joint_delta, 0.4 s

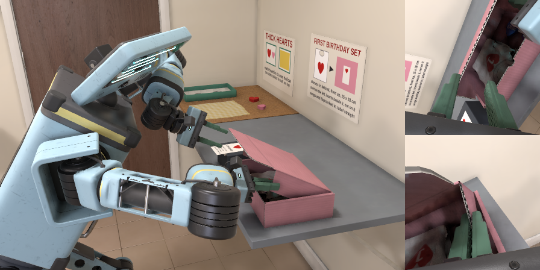R joints 128 46 -113 133 -1 -91 118, 579 -205 123, 98 -11 -18, -14 -97 -18, 2. L joints 155 2 -98 122 57 -98 40, 468 -53 221, 89 -4 -45, -45 -18 -87, 34. Torso joints 293. Base. Camera 170 -1101 672, 21 90 -37, 97 -24 -4

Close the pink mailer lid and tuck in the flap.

R501499502500504498500502 L482480540443520478348500 T499 B500500500
